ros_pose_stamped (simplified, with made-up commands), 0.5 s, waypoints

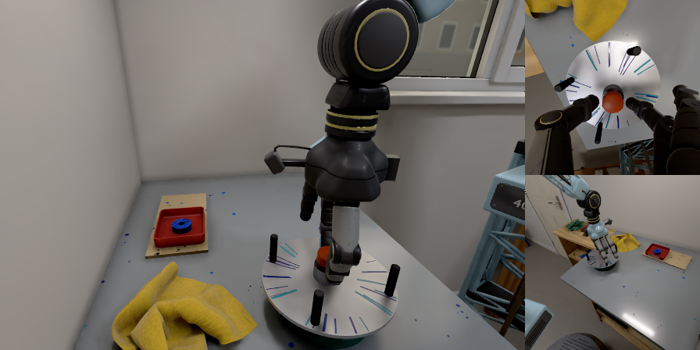R 577 -146 105, 0 0 -100, -57 -82 0, 46, tips 0 -35 176, 30 106 171, 0 34 178, -30 104 172. Camera 836 87 361, -47 -79 -38, -87 50 3
pose: {position: {x: 0.5765, y: -0.1459, z: 0.1050}, orientation: {x: -0.955, y: 0.297, z: 0.000, w: 0.001}}
gripper: {position: 0.0457}
thumb: {thumb_x: 0.0000, thumb_y: -0.0355, thumb_z: 0.1758}
index: {index_x: 0.0303, index_y: 0.1064, index_z: 0.1706}
middle: {middle_x: 0.0000, middle_y: 0.0335, middle_z: 0.1783}
ring: {ring_x: -0.0303, ring_y: 0.1040, ring_z: 0.1717}

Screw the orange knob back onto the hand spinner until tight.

pose: {position: {x: 0.5765, y: -0.1459, z: 0.1055}, orientation: {x: -0.984, y: -0.178, z: 0.000, w: 0.000}}
gripper: {position: 0.0477}
thumb: {thumb_x: 0.0000, thumb_y: -0.0368, thumb_z: 0.1757}
index: {index_x: 0.0303, index_y: 0.1236, index_z: 0.1580}
middle: {middle_x: 0.0000, middle_y: 0.0344, middle_z: 0.1783}
ring: {ring_x: -0.0303, ring_y: 0.1236, ring_z: 0.1577}
